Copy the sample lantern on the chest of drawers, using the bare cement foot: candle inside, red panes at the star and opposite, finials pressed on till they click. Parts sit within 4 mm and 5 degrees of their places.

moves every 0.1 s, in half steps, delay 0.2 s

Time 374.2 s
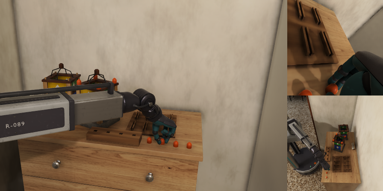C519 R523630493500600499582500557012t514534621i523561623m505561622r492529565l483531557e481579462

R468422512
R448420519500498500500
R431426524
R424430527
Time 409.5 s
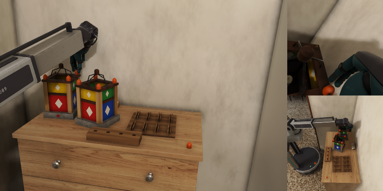C519 R420579580501600500438501578024t515528622i524567623m507567623r492531575l482531567e430536538

R513494483l500501502
R510504488
R505514495
R500518502
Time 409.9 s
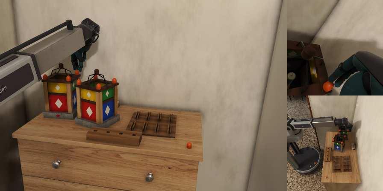C519 R423577576501600500438501578024t515528622i524567623m507567623r492531578l482532570e432533535

R500520502
R500522502m500501500
R502520502498500500500
R502512502
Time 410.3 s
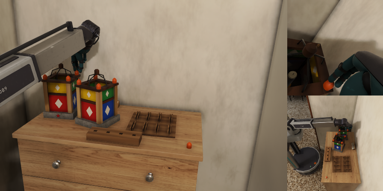C519 R423578576501600501438500578023t515528622i524566623m506566623r492531578l482532570e432535535

R502498502i499500500
R500492502
Rm500500501
hold
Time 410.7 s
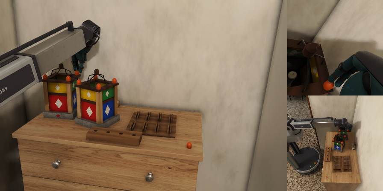C519 R423578576500600500438500578024t515528622i524567623m506567623r492531578l482532570e433535535

hold
hold
R504482499t500497500i501504500m500504499
R513464496500502500500t500493500i501507500m500508499
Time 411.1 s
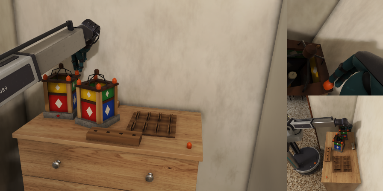C519 R423577576501600500438500578024t515528622i523566623m506567623r492531578l482532570e432534535

R542462485500506500500t500493500i500508500m500508500
R572470471500512500500t500495500
R593484462498514500500
R600494456498514498500
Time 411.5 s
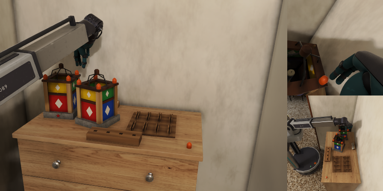C519 R429571574501600500440500580038t515522622i524574623m506575623r492531578l482532570e436529533

R602500454498516498500
R599504452500516498500
R599508450500516498500
R599512448500518498500
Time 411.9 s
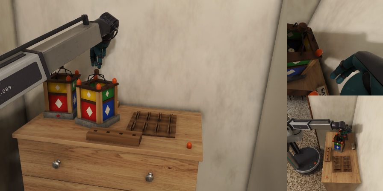C519 R450570564501600499449501586040t515520622i523575623m506576623r492531578l482532570e451527524

R596516447498518500500
R592520446498516500500
R590526444500516498500
R587530440500516498500
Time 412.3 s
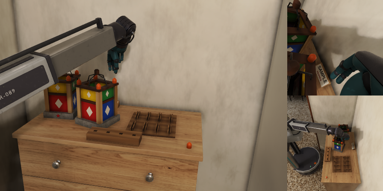C519 R471572553500600499461501592040t515520622i523575623m506576623r492531578l482532570e467529513

R585534439500516498500
R583538439500518498500
R580542437500518498500
R579542438500516498500
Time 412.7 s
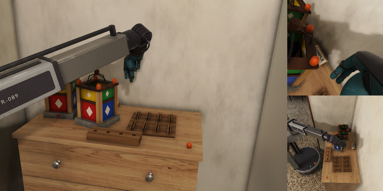C519 R490579540501600499472501596040t515520622i523575623m506576623r492531578l482532570e481534500

R579544438498516500500
R576546436498516500500
R574546436500516498500
R574546434500518498500
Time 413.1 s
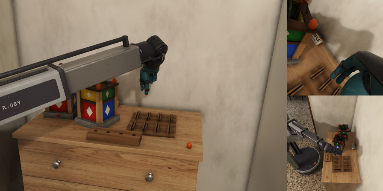C519 R507588526500600499484501599040t515520622i523575623m506576623r492531578l482532570e493542487

R572546435500518498500
R572548435500516498500
R570548435500516500500
R572550435500518500500
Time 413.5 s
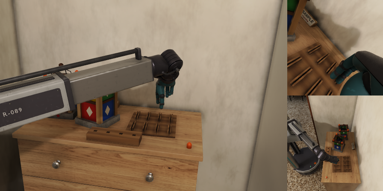C519 R523599512501600499497501600040t515520622i523575623m506576623r492531578l482532570e504551474

R570550435500518498500
R568548435500516498500
R564550436500516498500
R559552443500516498500
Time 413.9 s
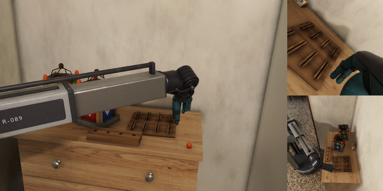C519 R539609497500600500509500600040t515520622i523575623m506576623r492531578l482532570e515560462

R538548463
R517538483500504500500
R505524493
R500508500498502498500
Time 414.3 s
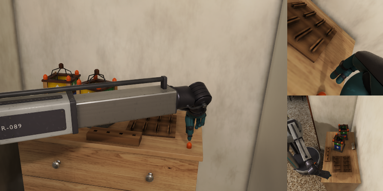C519 R550620487500600500518500598040t515520622i523575623m506576623r492531578l482532570e524570452

hold
hold
hold
hold
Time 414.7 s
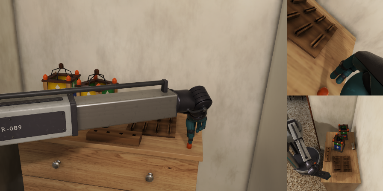C519 R550622486501600499519501598040t515520622i523575623m506576623r492531578l482532570e524572451

R496498503
R494496503
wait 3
R498514502t500505500i500497500m500496500
R498530502t500509500i500494500m500492500
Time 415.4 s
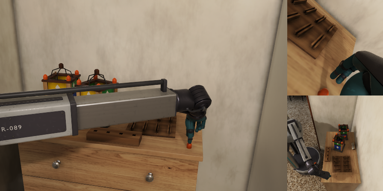C519 R550622486501600499519501598040t515520622i523575623m506576623r492531578l482532570e524572451

R498536502t500511500i500491500m500489500
R498532502t500510500i500490500m500489500
R498518502t500504500i500494500m500494500
Rt500504500i500495500m500496500
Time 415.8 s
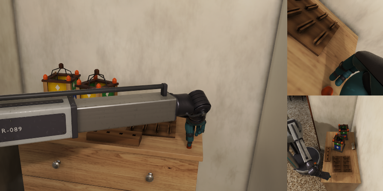C519 R550627486500600499519501598026t515528622i523569623m506568623r492531578l482532570e524577451

Rt500502499i500499500m500498499
R498500500t501507497i500497499m500496498r500499497l501500498
Rt501508497i499496499m500496498r500499496l502499496
Rt501509497m500495498r500499496
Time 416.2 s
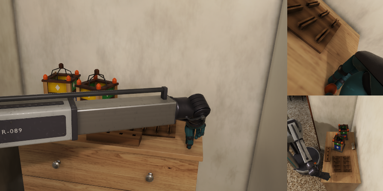C519 R550629487501600499519501598015t515533623i524563623m506562623r492531578l482532570e524579451

Rt501509497i499496499r500499496l502499496
Rt501510497i500495499m500494498r500499496l501499496
Rr500499496l501499496
Ri499494499r500499496l501499496
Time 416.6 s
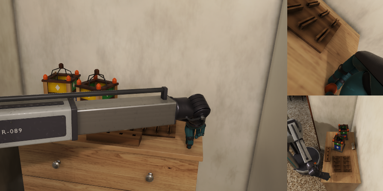C519 R550629486501600499519501598013t515534622i523563623m506561623r492530574l483531566e524579451

Rt501511496r500499496l501500496
Rr500499496
R498496502t501510497i499495499r500499496
R497480505t500509497r500500496l500501498
